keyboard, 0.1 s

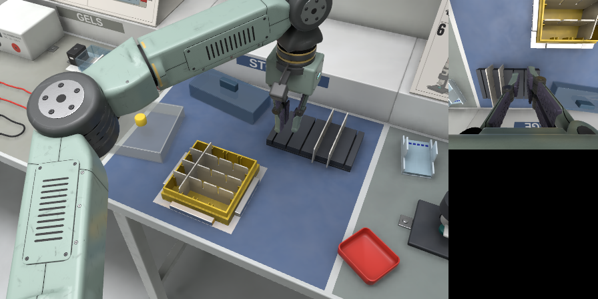R 97 579 581, -1 100 -1, -90 0 44, 14. Base. Camera 676, -3 75 66, 100 4 0

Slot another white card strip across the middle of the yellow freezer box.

> d19 f2 w6
